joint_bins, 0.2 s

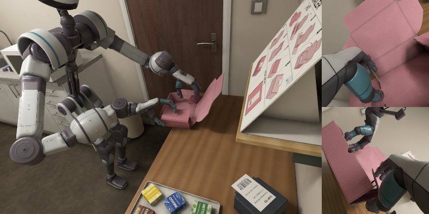R joints 47 51 -57 125 -26 -43 51, 669 -104 923, 75 0 -66, 55 56 62, 76, tips 22 10 153, 30 106 154, 5 106 154. L joints 55 29 -40 114 16 -94 51, 705 116 915, 1 0 -100, -99 -13 -1, 61, tips 21 -17 153, 30 -99 154, 6 -99 155. Torso joints 492. Base. Camera 1068 -832 1576, -42 70 -58, 90 40 -16

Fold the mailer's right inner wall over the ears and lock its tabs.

137 131 121 127 141 132 116 161 128 128 128 128 128 128 128 128 128 128 128 128 128 128 128 128 132 128 128 128 128 128 128 128 128 128 128 128 128 128
